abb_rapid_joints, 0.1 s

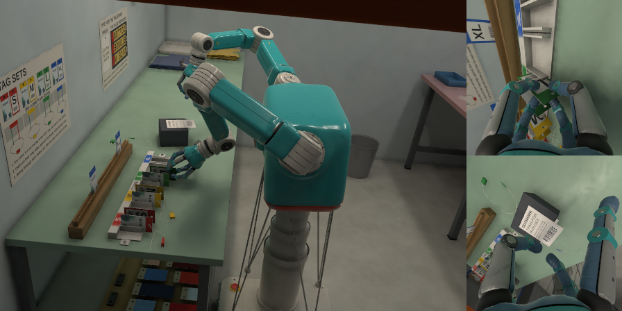R joints 108 93 -88 116 -69 75 43, 436 -335 186, 19 16 -97, -98 0 -19, 13, tips 0 -13 111, 94 0 111, 0 13 111, -96 0 108. L joints 127 13 -117 120 -124 75 13, 438 27 43, 78 8 -62, -39 -72 -57, 24, tips 0 19 123, 19 0 124, 0 -19 123, -18 0 124. Torso joints 314. Base. Camera 227 1302 788, 0 -89 -46, -100 -5 8
T_ROB_R: MoveAbsJ [108.3,93.4,-88.5,115.9,-68.8,75.5,42.8], vmax, fine, tool0;
T_ROB_R: g_MoveTo 13.2;
T_ROB_R: Set_thumb [0.0,-13.3,110.9];
T_ROB_R: Set_index [94.0,0.0,110.5];
T_ROB_R: Set_middle [0.0,13.3,111.2];
T_ROB_R: Set_ring [-96.0,0.0,108.5];
T_ROB_L: MoveAbsJ [126.8,13.0,-117.2,119.5,-123.9,75.3,13.2], vmax, fine, tool0;
T_ROB_L: g_MoveTo 23.8;
T_ROB_L: Set_thumb [0.0,18.7,123.2];
T_ROB_L: Set_index [18.8,0.0,123.5];
T_ROB_L: Set_middle [0.0,-18.5,123.2];
T_ROB_L: Set_ring [-18.3,0.0,123.5];
Set_torso [313.5];
Set_base [0.0,0.0,0.0];

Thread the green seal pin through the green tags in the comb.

T_ROB_R: g_MoveTo 13.5;
T_ROB_R: Set_thumb [0.0,-13.8,111.2];
T_ROB_R: Set_index [97.0,0.0,107.6];
T_ROB_R: Set_middle [0.0,13.0,111.1];
T_ROB_R: Set_ring [-96.1,0.0,108.4];
T_ROB_L: MoveAbsJ [127.5,13.5,-116.7,120.0,-123.2,75.4,12.9], vmax, fine, tool0;
T_ROB_L: g_MoveTo 24.4;
T_ROB_L: Set_thumb [0.0,19.0,123.2];
T_ROB_L: Set_index [18.7,0.0,123.8];
T_ROB_L: Set_middle [0.0,-19.0,123.6];
T_ROB_L: Set_ring [-18.5,0.0,123.5];
Set_base [0.2,0.0,0.0];
